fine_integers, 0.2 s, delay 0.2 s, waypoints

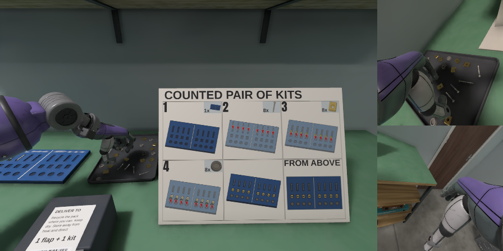R 332 -398 239, 17 0 -98, 98 0 17, 96, tips 15 -12 123, 21 106 124, 4 106 125, -13 107 122. L 364 533 33, 3 1 -100, -97 -24 -3, 23, tips 17 -20 107, 16 -74 107, 7 -44 74, -10 -40 66. Base. Head 45 27. Camera 194 65 370, 63 63 -45, 71 -71 0
33227,-39781,23899,21256,21332,1870,9600,1504,-1208,12306,2108,10569,12422,397,10637,12531,-1252,10676,12160,36408,53275,3331,-24499,19272,-353,2344,1664,-2032,10667,1643,-7370,10749,652,-4383,7448,-978,-4010,6608,0,0,0,7868,4630

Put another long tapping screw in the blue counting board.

33207,-39825,23889,21256,21330,1874,9600,1492,-1200,12307,2113,10562,12425,393,10631,12533,-1256,10666,12164,36942,51706,1199,-24685,19079,-354,2371,1629,-1955,10707,1715,-7377,10725,653,-4384,7458,-977,-4017,6526,-61,23,3,7822,4647
